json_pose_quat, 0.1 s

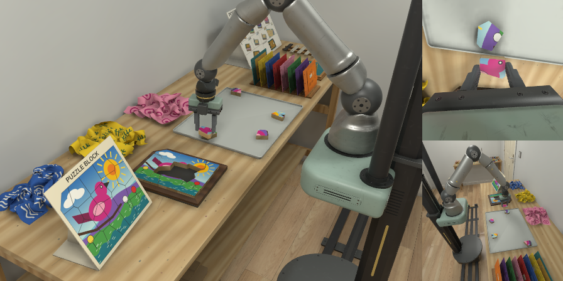R 532 63 870, 0 0 -100, -97 -23 0, 49. Base. Camera -132 1209 1651, 41 -74 -53, -87 -49 1
{"arm": {"position": [0.532, 0.063, 0.870], "rotation": [0.001, 0.785, -0.619, 0.001], "gripper": 0.049}, "base": [0.000, 0.000, 0.000]}

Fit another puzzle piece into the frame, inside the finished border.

{"arm": {"position": [0.529, 0.123, 0.870], "rotation": [0.000, 0.790, -0.613, 0.000], "gripper": 0.046}}
